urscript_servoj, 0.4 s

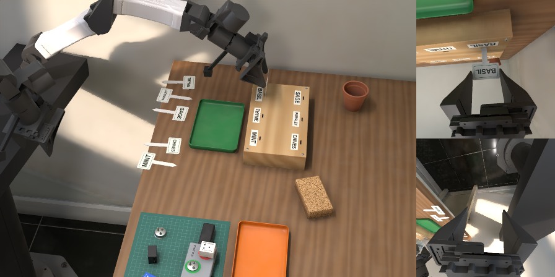R joints 52 4 106 52 83 -32, 264 -42 102, 9 32 -94, -99 9 -6, 75. L joints -8 55 44 24 92 2, 723 393 110, 83 14 -54, -17 98 -1, 59. Camera 1033 -1029 1299, -22 68 -70, 95 32 0
servoj([0.9082, 0.0700, 1.8448, 0.9148, 1.4461, -0.5595]) # right
rq_move(0) # right
servoj([-0.1341, 0.9650, 0.7692, 0.4120, 1.6017, 0.0282]) # left
rq_move(54) # left

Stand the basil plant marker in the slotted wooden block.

servoj([-0.1341, 0.9486, 0.8346, 0.3450, 1.6017, 0.0282]) # left
rq_move(59) # left
